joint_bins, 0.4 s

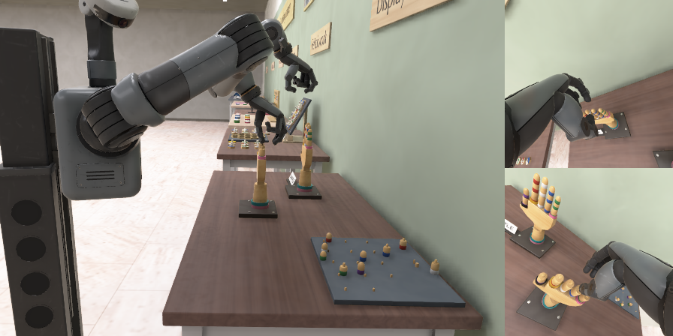R joints 118 37 -89 110 83 -85 114, 515 91 983, -1 2 -100, 96 -28 -1, 22, tips 17 28 124, 25 66 125, 6 66 125, -13 40 67. L joints 98 65 -61 70 -98 84 -151, 659 195 1123, 0 0 -100, -100 -3 0, 14, tips 17 -25 107, 26 -68 110, 6 -44 75, -13 -40 67. Torso joints 511. Base. Camera 130 -974 1156, 29 93 -23, 96 -29 3

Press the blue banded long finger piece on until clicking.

123 125 124 128 122 131 132 59 128 128 128 128 128 128 128 128 128 128 128 128 128 126 128 125 128 127 127 38 128 128 128 128 128 128 128 128 128 128 128 128 128 128 128 128
